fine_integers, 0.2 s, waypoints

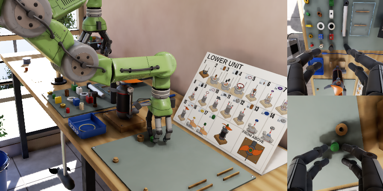R 598 -152 19, 0 0 -100, 26 97 0, 30, tips 19 -23 146, 18 23 146, -18 23 146, -18 -23 146. L 549 239 224, 0 0 -100, 100 0 0, 65, tips 19 41 146, 18 -41 147, -18 -41 147, -18 41 147. Base. Camera 20 -906 555, 52 77 -38, 84 -55 4
59784,-15188,1932,4069,31150,55,2966,1875,-2274,14608,1842,2292,14642,-1842,2300,14617,-1842,-2292,14601,54882,23928,22420,22175,22202,28,6549,1869,4085,14635,1842,-4063,14656,-1842,-4081,14662,-1842,4093,14677,0,0,0

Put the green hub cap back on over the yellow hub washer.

59769,-15194,1837,4065,31148,61,2697,1875,-2074,14608,1842,2092,14642,-1842,2100,14617,-1842,-2092,14601,54883,23933,22416,22179,22206,35,6535,1869,4100,14635,1842,-4094,14658,-1842,-4167,14660,-1842,4143,14677,10,7,1
